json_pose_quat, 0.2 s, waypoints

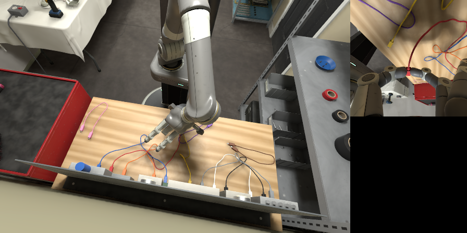R 447 117 970, -13 -42 -90, 95 -30 1, 6, tips 0 -16 157, 30 124 157, 0 13 160, -30 126 156. Base. Camera 760 216 1666, -45 -11 -89, -30 95 3
{"arm": {"position": [0.447, 0.117, 0.970], "rotation": [0.136, 0.785, 0.576, -0.181], "gripper": 0.006, "thumb": [0.000, -0.016, 0.157], "index": [0.030, 0.124, 0.157], "middle": [0.000, 0.013, 0.160], "ring": [-0.030, 0.126, 0.156]}, "base": [0.000, 0.000, 0.000]}

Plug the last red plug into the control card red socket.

{"arm": {"position": [0.463, 0.119, 0.989], "rotation": [0.152, 0.706, 0.672, -0.163], "gripper": 0.000, "thumb": [0.000, 0.004, 0.143], "index": [0.030, 0.125, 0.157], "middle": [0.000, -0.019, 0.135]}}
